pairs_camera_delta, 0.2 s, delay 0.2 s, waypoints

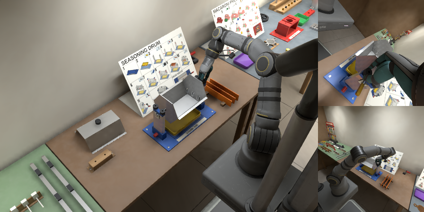R 207 -117 1395, -2 69 73, -67 53 -52, 9, tips 12 24 104, 13 53 105, 6 38 53. Base. Camera 1116, -1 -69 -72

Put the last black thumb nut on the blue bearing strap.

position x=+0 y=+1 z=+0 rotation rx=-0.5 ry=+39.7 rz=+39.2 grip=-9 thumb thumb_x=+2 thumb_y=+14 thumb_z=-4 index index_x=+2 index_y=-12 index_z=-4 middle middle_x=+0 middle_y=+0 middle_z=+1 | base forward=+0 left=+1 turn_left=+0.0
